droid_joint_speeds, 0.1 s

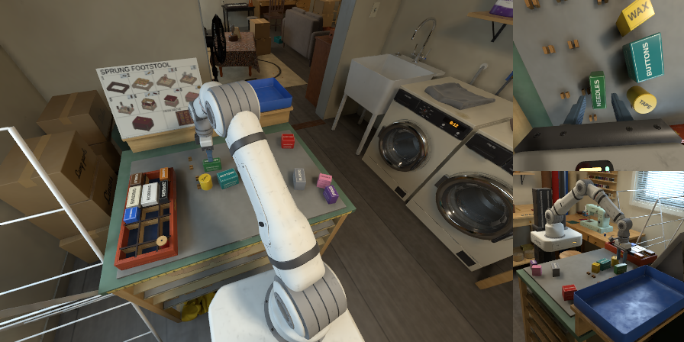R joints -11 47 76 0 57 106, 700 125 103, 1 0 -100, -100 9 -1, 47. Torso joints 544. Base. Camera 0 126 715, 65 -20 -73, -30 -95 0

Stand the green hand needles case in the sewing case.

[0.00, 0.05, 0.00, 0.00, -0.05, 0.04, 0.57, -0.001, 0.000, 0.000, 0.00]
